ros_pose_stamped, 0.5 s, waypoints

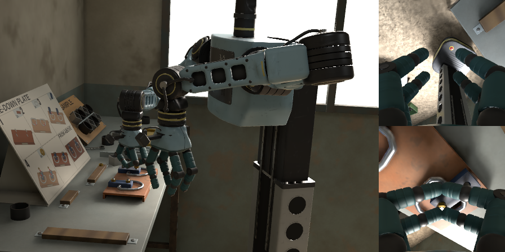R 338 -153 35, -1 0 -100, 40 -92 0, 0, tips 19 -6 108, 19 7 108, -19 7 108, -19 -6 108. L 340 337 171, -1 1 -100, 47 -88 -1, 33, tips 19 25 131, 19 -25 131, -19 -25 131, -19 25 131. Base. Camera 591 1291 546, -28 -93 -24, -96 28 4
right_pose: {position: {x: 0.3380, y: -0.1528, z: 0.0355}, orientation: {x: -0.979, y: -0.203, z: 0.004, w: 0.001}}
right_gripper: {position: 0.0000}
right_thumb: {thumb_x: 0.0186, thumb_y: -0.0064, thumb_z: 0.1085}
right_index: {index_x: 0.0186, index_y: 0.0068, index_z: 0.1084}
right_middle: {middle_x: -0.0186, middle_y: 0.0067, middle_z: 0.1082}
right_ring: {ring_x: -0.0186, ring_y: -0.0064, ring_z: 0.1083}
left_pose: {position: {x: 0.3404, y: 0.3365, z: 0.1706}, orientation: {x: -0.970, y: -0.243, z: 0.001, w: 0.005}}
left_gripper: {position: 0.0331}
left_thumb: {thumb_x: 0.0188, thumb_y: 0.0248, thumb_z: 0.1311}
left_index: {index_x: 0.0186, index_y: -0.0245, index_z: 0.1314}
left_middle: {middle_x: -0.0186, middle_y: -0.0249, middle_z: 0.1309}
left_ring: {ring_x: -0.0186, ring_y: 0.0245, ring_z: 0.1312}
base: {forward: 0.0000, left: 0.0000, turn_left: 0.000}

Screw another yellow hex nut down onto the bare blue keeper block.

right_pose: {position: {x: 0.3394, y: -0.1539, z: 0.0353}, orientation: {x: -0.987, y: -0.158, z: 0.000, w: 0.000}}
right_thumb: {thumb_x: 0.0186, thumb_y: -0.0057, thumb_z: 0.1081}
right_index: {index_x: 0.0186, index_y: 0.0050, index_z: 0.1073}
right_middle: {middle_x: -0.0186, middle_y: 0.0049, middle_z: 0.1071}
right_ring: {ring_x: -0.0186, ring_y: -0.0055, ring_z: 0.1079}
left_pose: {position: {x: 0.3405, y: 0.3365, z: 0.1706}, orientation: {x: -0.970, y: -0.243, z: 0.001, w: 0.005}}
left_gripper: {position: 0.0333}
left_thumb: {thumb_x: 0.0188, thumb_y: 0.0244, thumb_z: 0.1311}
left_index: {index_x: 0.0186, index_y: -0.0246, index_z: 0.1313}
left_middle: {middle_x: -0.0186, middle_y: -0.0256, middle_z: 0.1308}
left_ring: {ring_x: -0.0186, ring_y: 0.0247, ring_z: 0.1307}
base: {forward: 0.0001, left: 0.0002, turn_left: 0.000}
